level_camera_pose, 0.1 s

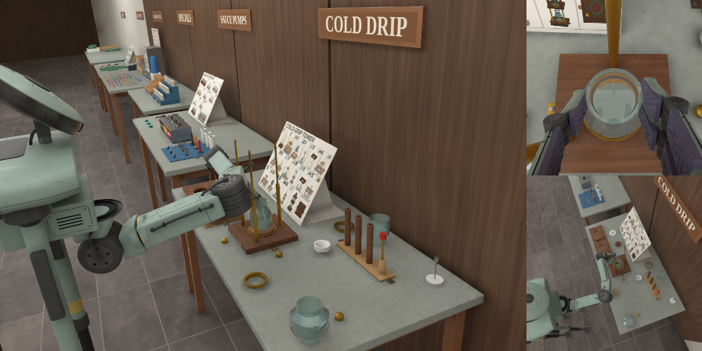R -70 702 1480, 52 82 22, 39 0 -92, 51. Base. Camera 854, -3 38 93, 100 7 0
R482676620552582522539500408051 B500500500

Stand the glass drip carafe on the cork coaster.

R482676620553582522539500408043
